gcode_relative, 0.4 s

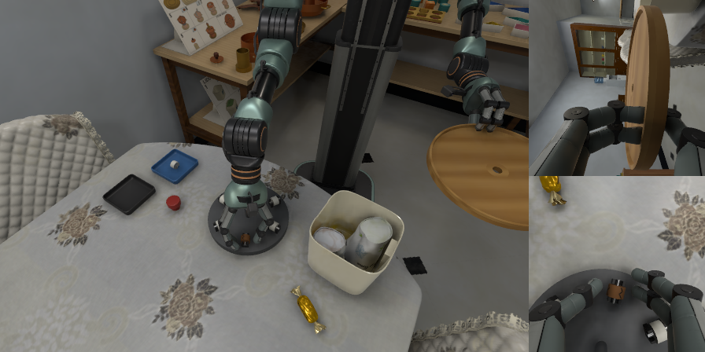R 623 -210 40, 41 7 -91, 48 -87 15, 34, tips 0 -26 146, 12 25 147, -12 25 147. L 331 261 217, 100 5 -4, -4 -1 -100, 8, tips 0 45 146, 12 20 117, -12 20 117. Base. Camera 920 -81 611, -64 -18 -75, -25 97 -1

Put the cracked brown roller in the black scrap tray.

T1 G91 G1 X-0.9 Y0.4 Z0.0 A0.0 B0.0 C0.0 S25.4
T1 M100 (thumb) 0.0 4.7 -0.1
T1 M100 (index) 0.0 -4.7 -0.3
T1 M100 (middle) 0.0 -5.3 -0.3
T2 G91 G1 X-0.3 Y-0.1 Z0.1 A0.0 B0.0 C0.0 S0.0
